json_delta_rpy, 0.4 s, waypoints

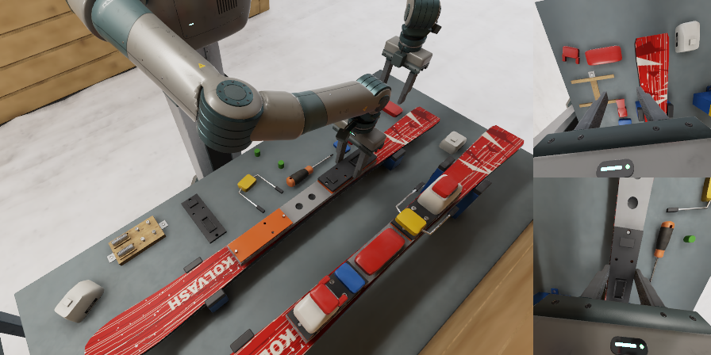R 546 131 105, 0 0 -100, -100 0 0, 57. L 448 434 146, 0 0 -100, 100 0 0, 68. Base. Camera 833 -361 801, -48 33 -81, 62 78 -4

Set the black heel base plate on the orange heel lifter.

{"right": {"position": {"x": 0.0, "y": -0.6, "z": -5.6}, "rotation": {"roll": 0.3, "pitch": 0.0, "yaw": 0.0}, "grip": 0.37}, "left": {"position": {"x": 0.0, "y": -0.2, "z": 0.0}}}
